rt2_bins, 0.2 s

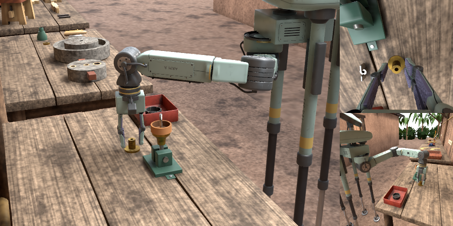R 712 209 37, 0 0 -100, 100 -5 0, 42. Base. Camera 845 1553 666, -17 -91 -38, -98 19 -2

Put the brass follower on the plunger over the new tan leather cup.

0 128 128 128 128 128 128 218 128 128 128
